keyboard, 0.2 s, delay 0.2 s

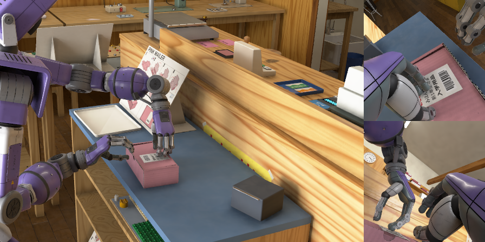R -159 765 1614, 90 35 25, 37 -93 -1, 24, tips 15 27 124, 21 66 125, 4 67 125, -13 67 122. L -62 788 1685, -12 99 9, -38 -13 92, 29, tips 15 -25 124, 21 -69 125, 4 -68 124, -13 -70 121. Base. Camera 1670, 1 37 93, 100 -3 0

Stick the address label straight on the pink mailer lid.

R> a6 r4 s22 k2 q3 L> z8 index 0 -1 0
